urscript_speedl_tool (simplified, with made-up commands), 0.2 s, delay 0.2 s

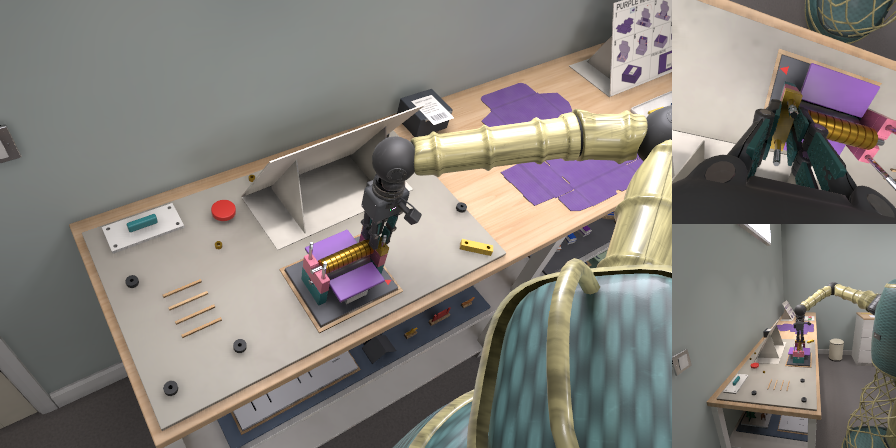R 182 948 740, 0 100 0, -86 0 -52, 19. Base. Camera 1097, 8 78 62, 100 -10 0

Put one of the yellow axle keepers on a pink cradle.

speedl(in_tool([0.002, 0.002, -0.002, 0.00, 0.00, 0.00]), a=5)
rq_move(182)
set_base([0.000, 0.000, 0.00])
